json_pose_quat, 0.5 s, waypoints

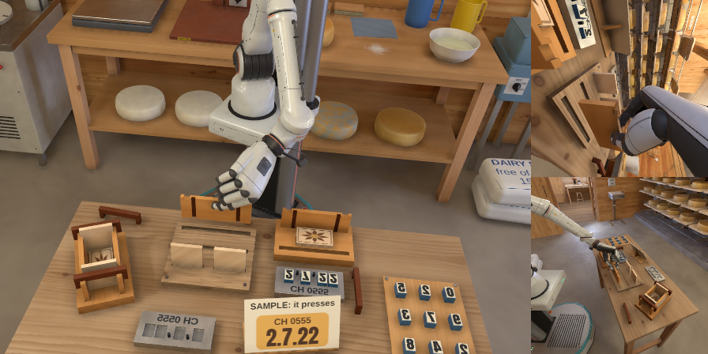R 569 159 135, 29 -70 -65, 93 37 1, 0, tips 21 52 176, 23 78 178, 9 62 91, -14 59 81, -31 58 73. Base. Camera 1403 645 1074, -69 -30 -66, -44 90 6
{"arm": {"position": [0.569, 0.159, 0.135], "rotation": [0.352, 0.512, 0.749, -0.230], "gripper": 0.000, "thumb": [0.021, 0.052, 0.176], "index": [0.023, 0.078, 0.178], "middle": [0.009, 0.062, 0.091], "ring": [-0.014, 0.059, 0.081], "little": [-0.031, 0.058, 0.073]}, "base": [0.000, 0.000, 0.000]}

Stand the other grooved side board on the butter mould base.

{"arm": {"position": [0.561, 0.190, 0.222], "rotation": [0.248, 0.668, 0.682, -0.162], "thumb": [0.025, 0.088, 0.161], "index": [0.030, 0.043, 0.161], "middle": [0.009, 0.064, 0.089], "ring": [-0.015, 0.061, 0.079], "little": [-0.031, 0.059, 0.072]}}
